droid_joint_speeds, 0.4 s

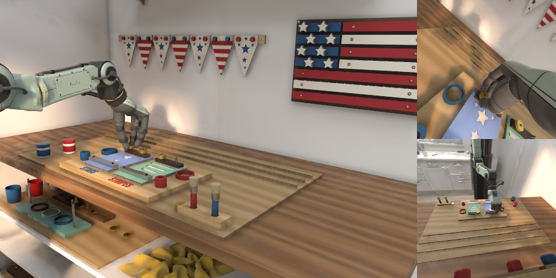R joints -37 3 94 -4 -59 8, 505 325 68, 2 2 -100, 87 50 2, 16, tips 19 37 149, 31 72 150, 8 72 150, -13 52 67. Torso joints 780. Base. Camera 192 -825 380, 45 86 -24, 89 -45 2

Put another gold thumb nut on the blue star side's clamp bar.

[-0.32, 0.09, -0.11, -0.85, -0.35, 1.44, 0.99, 0.000, 0.000, 0.000, 0.000, 0.000, 0.000, 0.000, 0.000, 0.000, 0.000, 0.000, 0.000, 0.000, 0.000, 0.000, 0.000]
